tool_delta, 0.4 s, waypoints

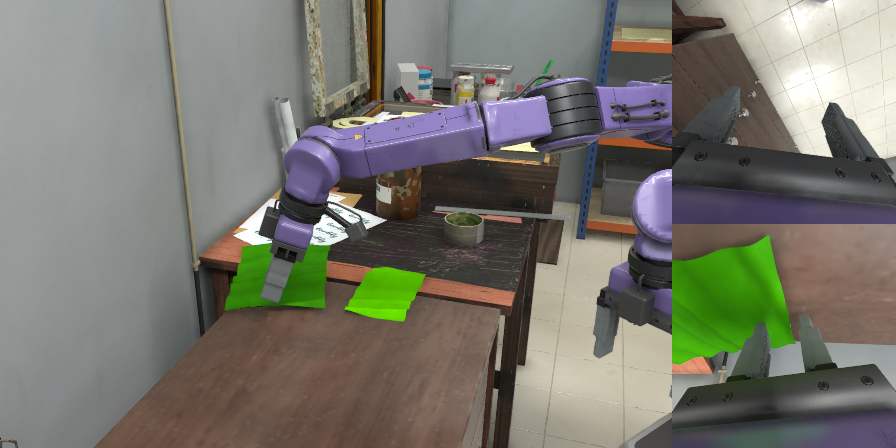R -101 504 929, -34 94 0, -2 0 -100, 35. L 367 511 725, 0 100 0, 58 0 -82, 94. Camera 545, -1 40 92, 100 1 0

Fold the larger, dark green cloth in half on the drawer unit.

R510500524 L500500501
